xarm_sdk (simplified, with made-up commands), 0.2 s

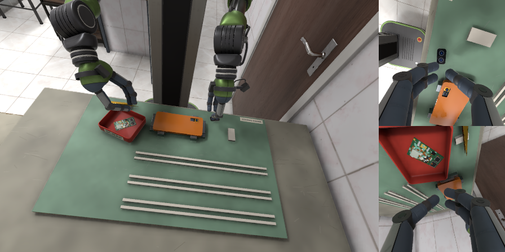R 440 -92 954, 8 63 -78, -96 26 11, 8, tips 0 -13 145, 12 12 147, -12 12 147. L 384 183 902, -1 -1 -100, 99 16 -1, 11, tips 0 15 146, 12 -13 147, -12 -14 147. Base. Camera 797 59 1388, -57 7 -82, -6 99 13
right.set_servo_cartesian([440.5, -91.9, 953.6, 171.6, 38.4, -110.7])
right.set_gripper_position(54)
right.move_thumb(0.0, -12.9, 145.4)
right.move_index(11.5, 12.3, 146.7)
right.move_middle(-11.5, 12.1, 146.6)
left.set_servo_cartesian([384.0, 182.6, 901.9, -179.2, 0.4, 99.0])
left.set_gripper_position(77)
left.move_thumb(0.0, 14.9, 145.6)
left.move_index(11.5, -13.5, 146.7)
left.move_middle(-11.5, -13.7, 146.6)
base.move(0.0, 0.0, 0.0)

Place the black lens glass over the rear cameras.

right.set_servo_cartesian([440.7, -92.1, 953.2, 171.6, 38.4, -110.7])
right.set_gripper_position(55)
right.move_thumb(0.0, -13.2, 145.3)
right.move_index(11.5, 12.6, 147.4)
right.move_middle(-11.5, 12.4, 146.5)
left.set_servo_cartesian([377.7, 197.1, 901.1, -179.6, 0.0, 100.2])
left.set_gripper_position(81)
left.move_thumb(0.0, 15.2, 145.7)
left.move_index(11.5, -13.9, 146.8)
left.move_middle(-11.5, -14.1, 146.7)
base.move(0.0, 0.1, 0.0)
